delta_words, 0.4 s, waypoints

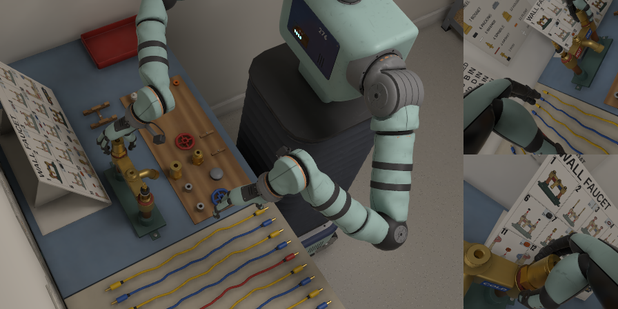R -163 1309 783, 0 100 0, -99 0 -16, 44, tips 13 11 104, 20 67 105, 5 68 105. L 129 1213 582, 0 100 0, 98 0 17, 81, tips 13 10 103, 18 -89 104, 3 -90 105. Base. Camera 1458, 8 86 51, 100 -9 0

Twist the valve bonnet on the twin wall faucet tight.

R down 1 away 1 ccw 43 close 1t499500500i500501499m500501500 L away 1 tipaway 0 B500500500
